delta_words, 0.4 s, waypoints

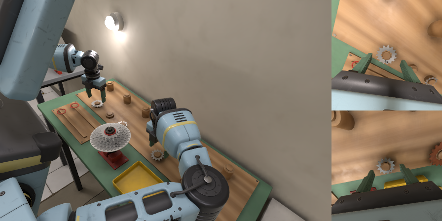R 32 597 498, 0 100 0, 73 0 -68, 71. L -305 598 816, 1 100 0, 92 -1 -40, 79. Base. Camera 652, 6 62 78, 100 -10 0

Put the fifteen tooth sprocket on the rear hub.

L left 1 down 31 near 1
